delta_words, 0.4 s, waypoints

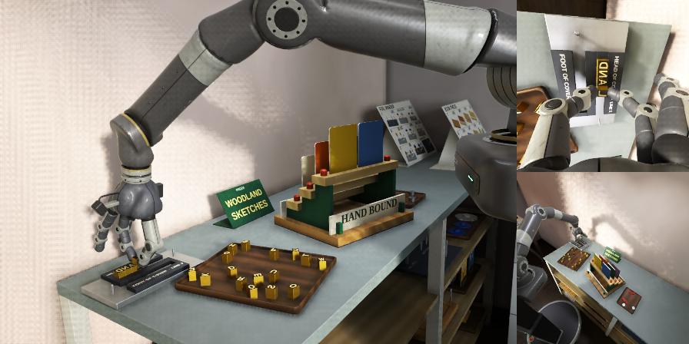R -283 363 895, -13 99 10, -77 -17 61, 14, tips 0 -20 175, 30 95 176, 0 17 177, -30 95 176. Base. Camera 1297, -1 21 98, 100 5 0

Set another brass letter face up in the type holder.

R left 1 down 6 near 2 tipnear 1 tipright 1 close 14t500508497i500500500m500488495r500501499 B500500500
